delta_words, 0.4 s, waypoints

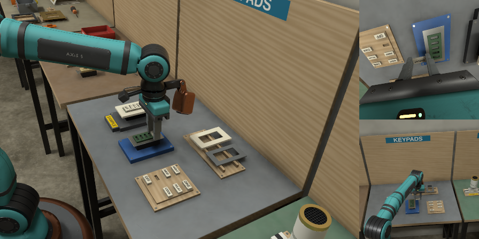R -55 578 795, 0 100 -1, -48 0 88, 33. Camera 670, 2 55 83, 100 -4 0

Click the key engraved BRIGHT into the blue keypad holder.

R left 6 down 10 away 52 tipaway 0 close 10
